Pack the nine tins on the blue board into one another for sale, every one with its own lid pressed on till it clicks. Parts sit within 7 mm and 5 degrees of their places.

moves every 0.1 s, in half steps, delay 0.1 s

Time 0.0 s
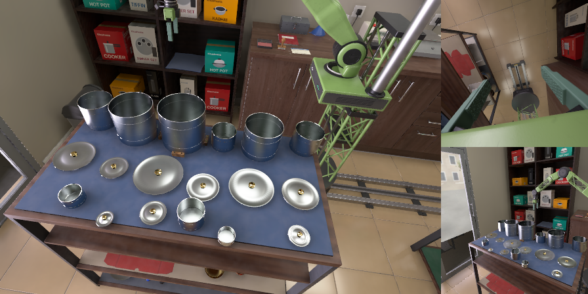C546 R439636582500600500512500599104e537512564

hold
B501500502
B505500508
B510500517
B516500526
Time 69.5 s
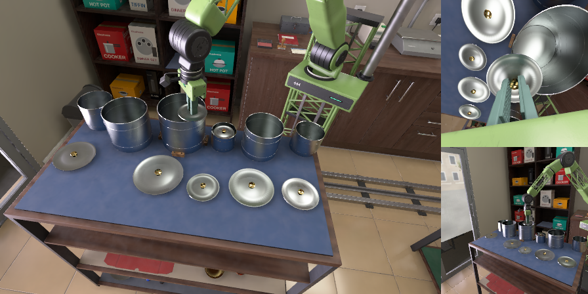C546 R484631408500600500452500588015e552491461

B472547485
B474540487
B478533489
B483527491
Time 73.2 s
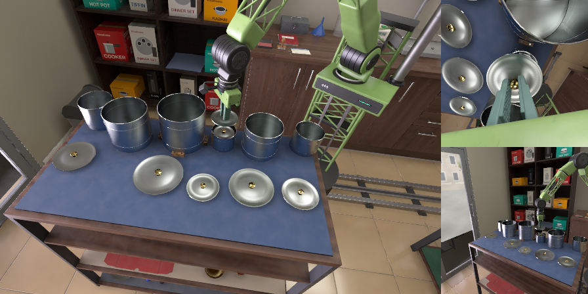C546 R510644416500600500459500591015e577496461

R505556519
R503548515
R503538510
R500534503
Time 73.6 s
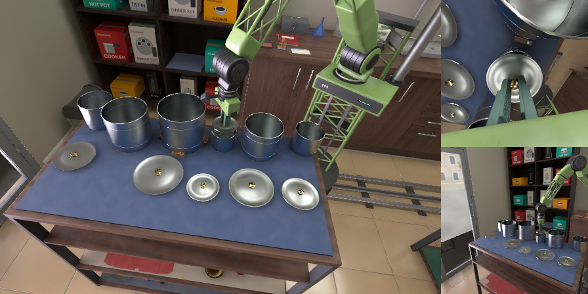C546 R511655420500600500459500591015e572501459

R500526500
R498520499
R500518500
R500522500
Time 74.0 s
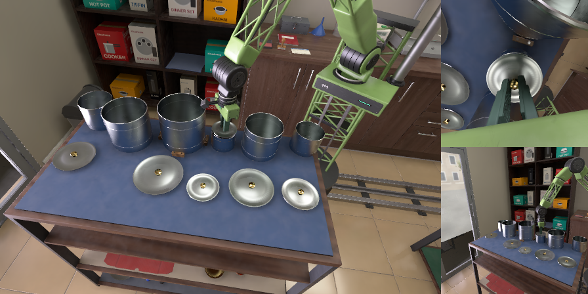C546 R511661420500600500459500591015e569505458

R500526500
R501532498
R503532500
hold
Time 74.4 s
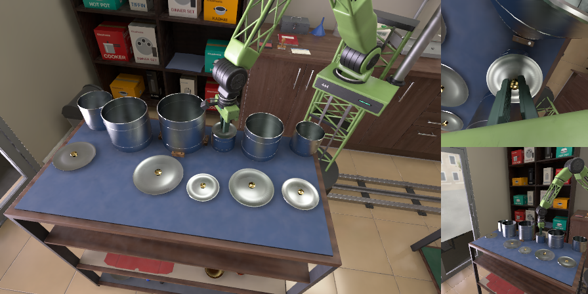C546 R511662420500600500459500591015e568505457

hold
R500520500
R500506500
R503478500
R503444500
R500406500
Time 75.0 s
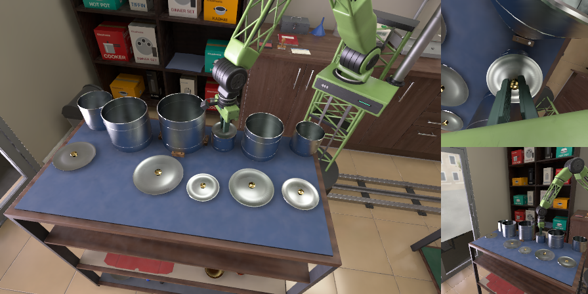C546 R511661420500600500459500591015e569505458

R499390502
R500386500
R500388500
R500390500
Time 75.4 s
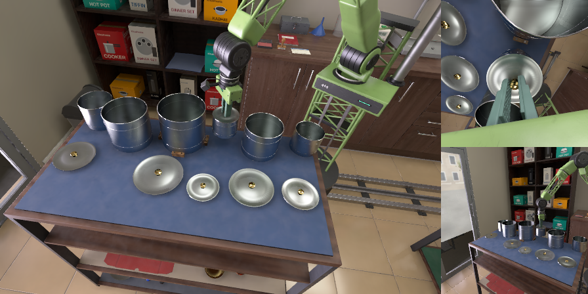C546 R511639420500600500459500591015e579493464

R500398500
R503414500
R506438499
R514466498
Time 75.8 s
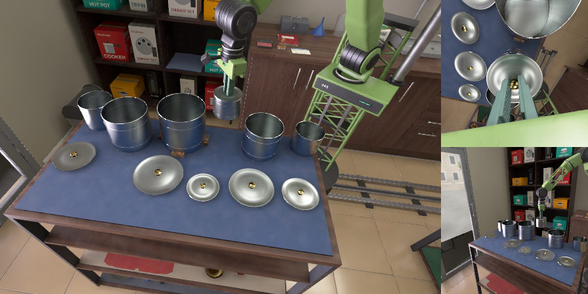C546 R512618420500600500459500591015e589484470

R527486498500498500500
R551500497500496500500
R573508494
R593510492500496500500
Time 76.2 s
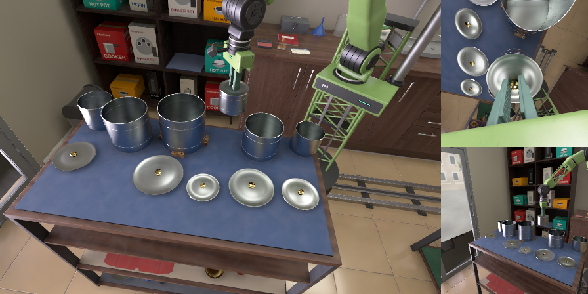C546 R518614420500600500458500591015e594480471

R605510494500494500500
R610510493
R610510493501496498500
R607510493501494498500
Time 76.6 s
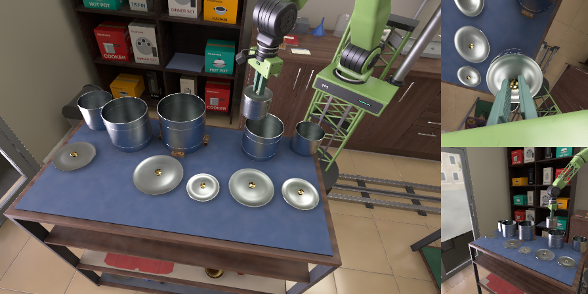C546 R540617418499600500455500589015e606474471

R607510493498494499500
R609510492498494499500
R609510492
R605510494501496498500
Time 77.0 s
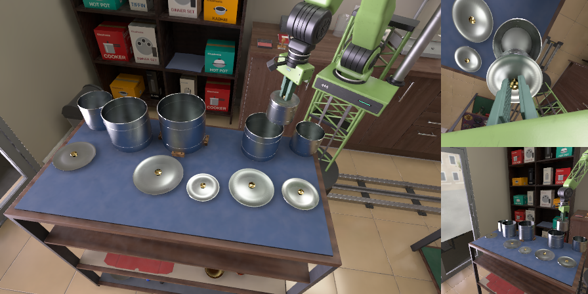C546 R564619417500600499451500587015e618469470

R596512495501494498500
R572526496
R547538496500498500500
R521538499
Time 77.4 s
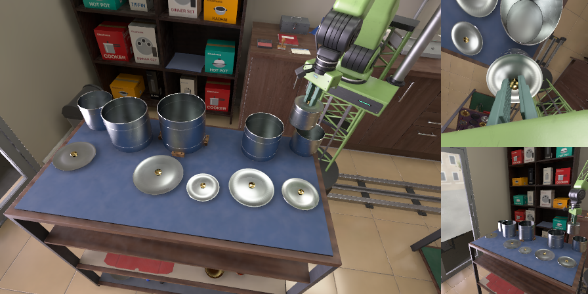C546 R584623415500600500448500586015e627467468

R507528501
R498514499
hold
hold
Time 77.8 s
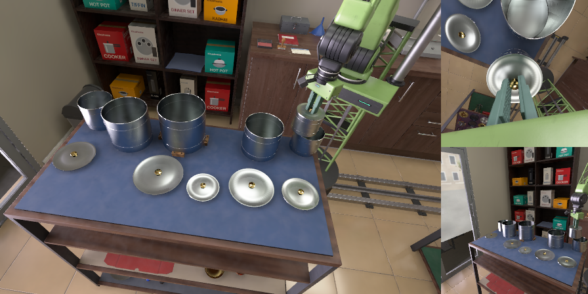C546 R586630415500600500448500585015e625469464

hold
hold
R511498506
R521498512
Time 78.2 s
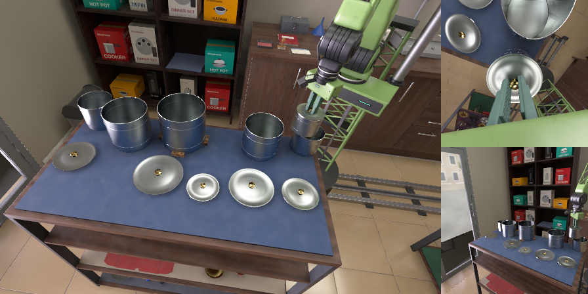C546 R587630415500600500448500585015e625469464

R537498521
R546500526
R543508524
R526520515
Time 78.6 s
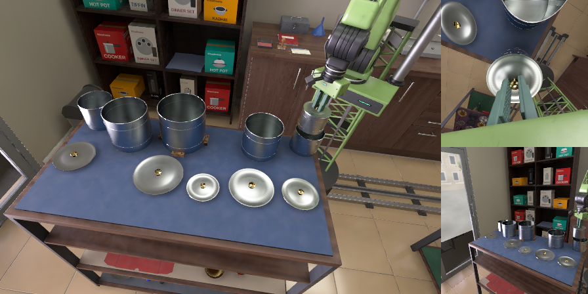C546 R595631420500600500448500585015e629467466

R512530507
R503536502
R500540500
R498546499
